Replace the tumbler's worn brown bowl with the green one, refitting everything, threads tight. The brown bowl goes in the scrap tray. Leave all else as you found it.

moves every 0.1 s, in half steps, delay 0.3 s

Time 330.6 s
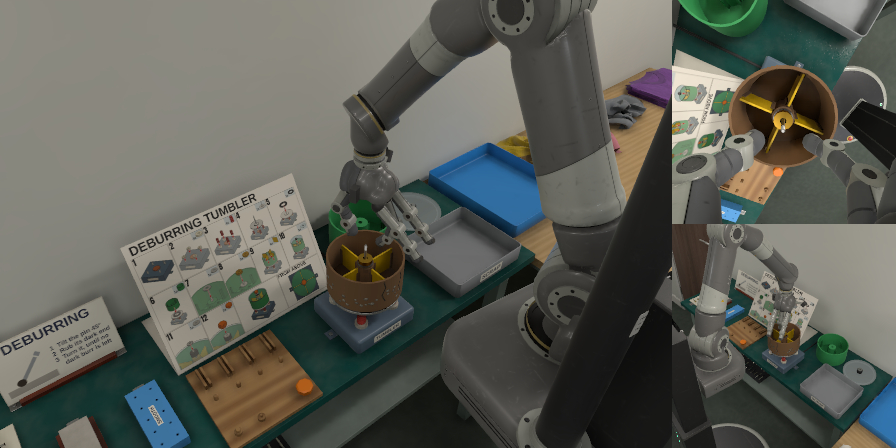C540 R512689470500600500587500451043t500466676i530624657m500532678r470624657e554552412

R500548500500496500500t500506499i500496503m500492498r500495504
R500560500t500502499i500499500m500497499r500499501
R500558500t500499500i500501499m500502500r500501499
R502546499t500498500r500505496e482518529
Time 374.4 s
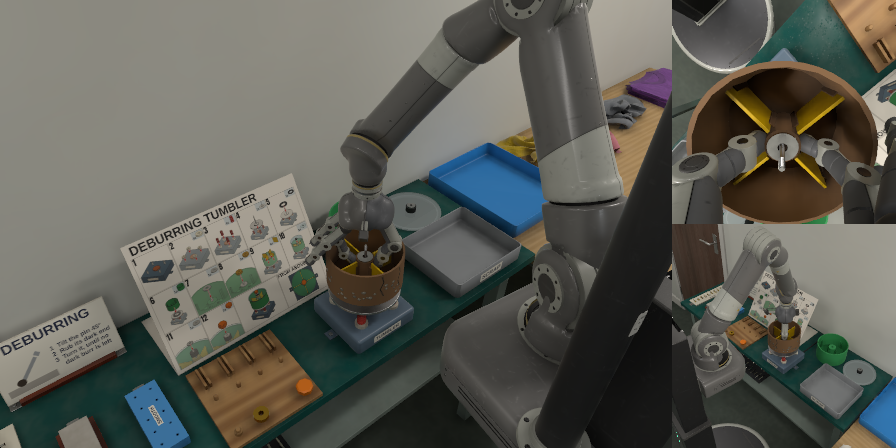C540 R512706471500600500401500515032t500470675i530613667m500525677r470613666e566561440

R499440498i500494503r500492505
R500440500r500492504
R500442500i500495502r500495502
R505442504i500495503r500496502
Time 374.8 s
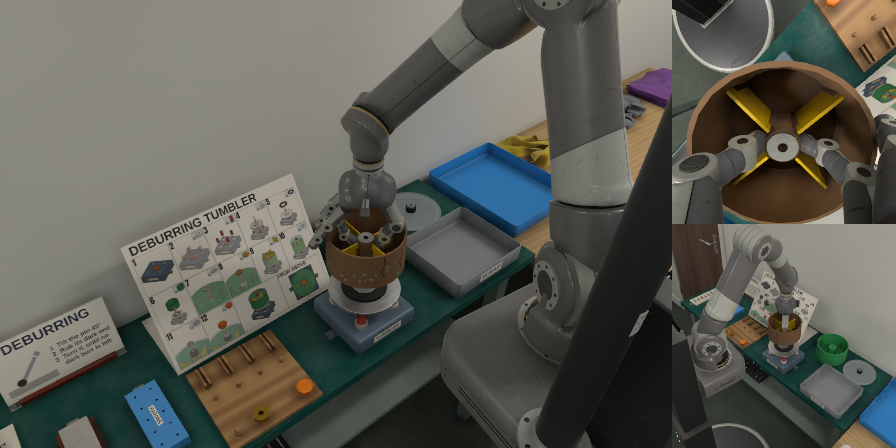C540 R512692471500600500401500515032t500470675i530604672m500525677r470604672e571556432

R525448518i500494503r500495502
R550460538
R572482555
R587502567500498500500
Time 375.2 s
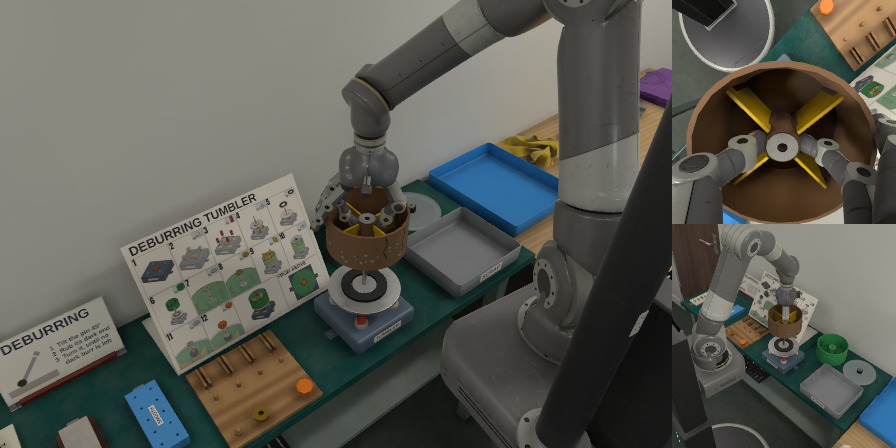C540 R513680472500600500401500515032t500470675i530601674m500525677r470600674e574551423

R592518569499496498500
R591526567499496498500
R588530566500494500500
R587536564502494499500
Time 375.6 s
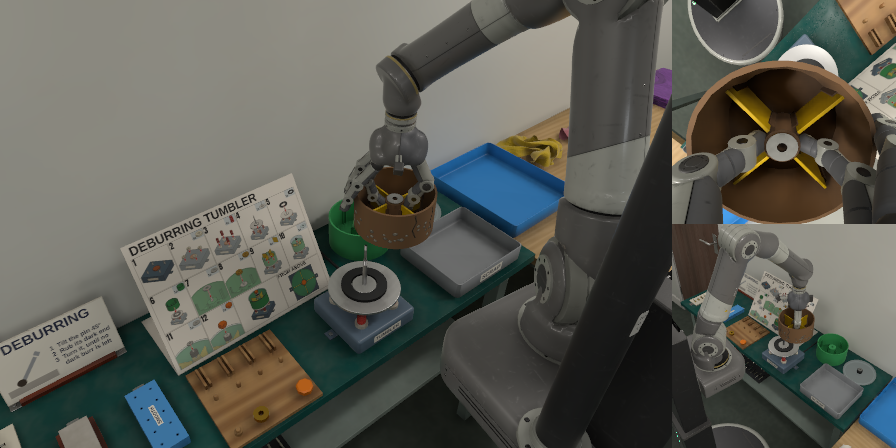C540 R529678484500600500401500514032t500470675i530599674m500525677r470598675e580550421

R586542563502494499500e538526547
R582546560502492499500
R581552559502492499500
R578560556502494499500
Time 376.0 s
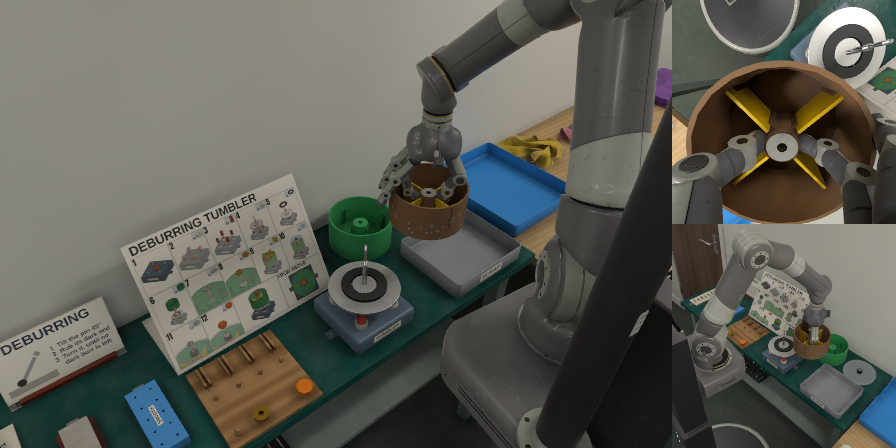C540 R549686499500600499400500509032t500469675i530599674m500524677r470598675e586554431

R570570551502496499500
R564578548502496499500
R548584537502496499500
R533584524503496501500
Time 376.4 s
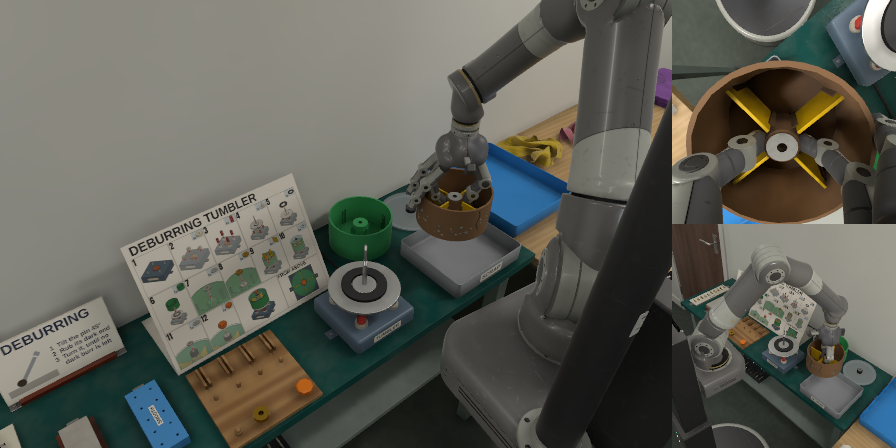C540 R567699512500600500400500504032t500469675i530599674m500524677r470598675e595562443

R517564513
R508540505
R497516499
hold
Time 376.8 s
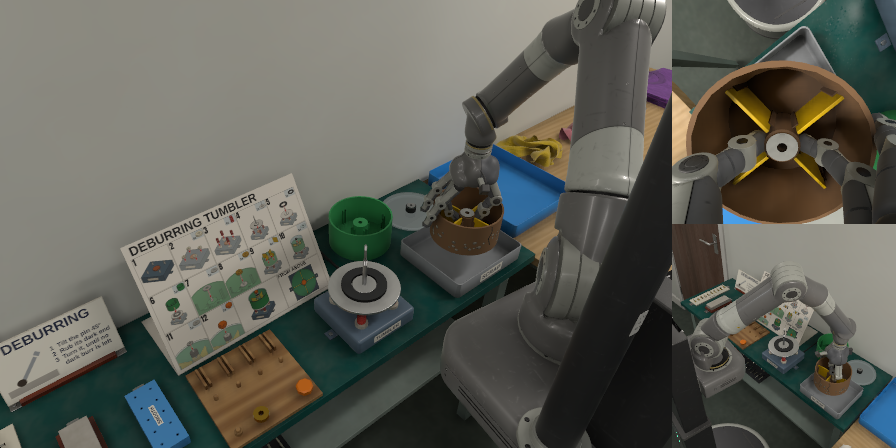C540 R577718520500600500400500501032t500469675i530599674m500524677r470598675e600574456

R499496498
hold
R500500500
R499520498
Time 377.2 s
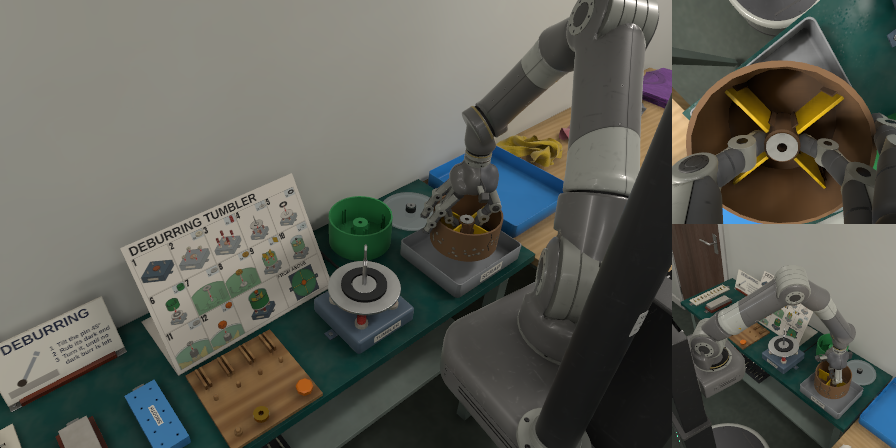C540 R577722520500600500400500501032t500469675i530599674m500524677r470598675e601578459

R499542498497500499500
R498556501
R499556503
R500542500
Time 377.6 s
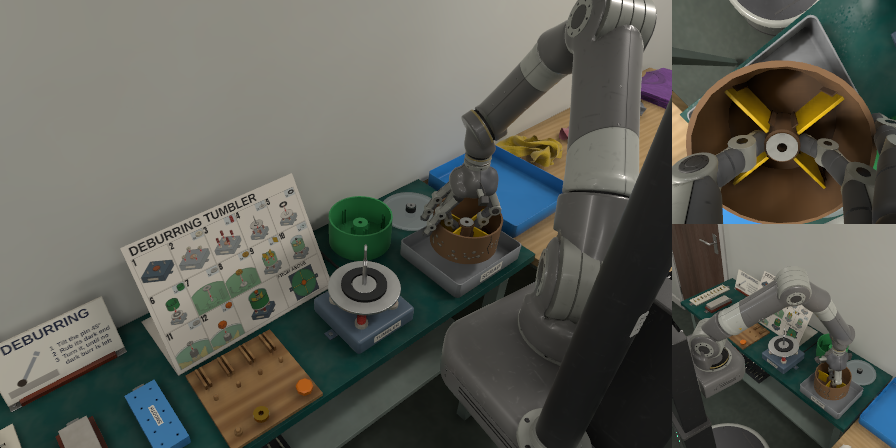C540 R578726520500600500400500501032t500469675i530599674m500524677r470598675e600579461

R499526498
R500510500
R502500499
hold
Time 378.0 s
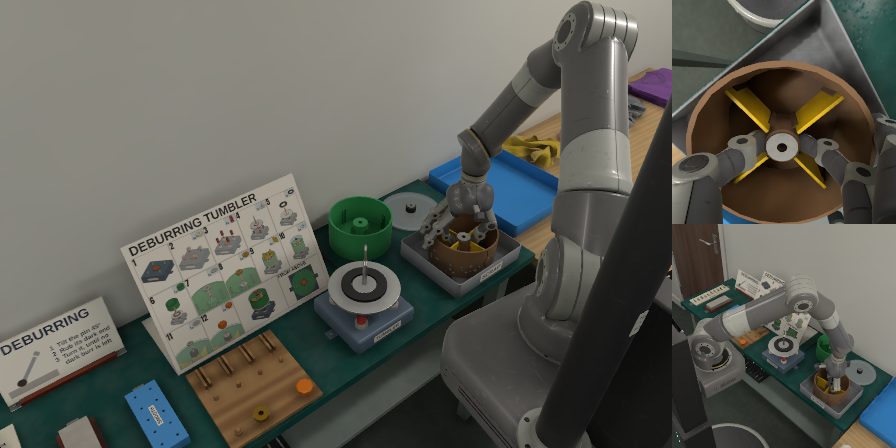C540 R577737520500600499400500501032t500469675i530599674m500524677r470598675e599587467

hold
R499500498500498500500t500520493m500471488
Rt500507498i500499501m500490497r500499500
R500500500t500499500i500500501m500501500r500500501
